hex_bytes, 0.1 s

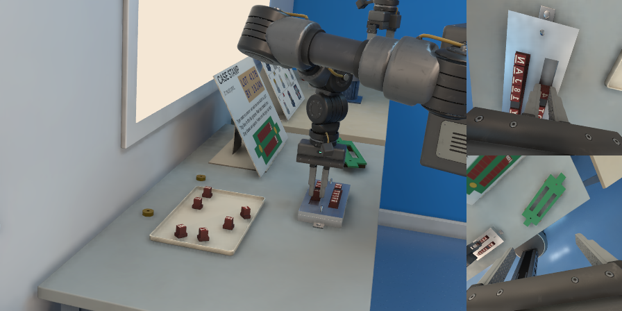R 431 228 1715, 0 100 0, 60 0 80, 110. L 242 521 1360, 0 100 0, -97 0 26, 15. Camera 561, 2 31 95, 100 -7 0

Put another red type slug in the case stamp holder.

800800800800800800000800800800800800800BA0
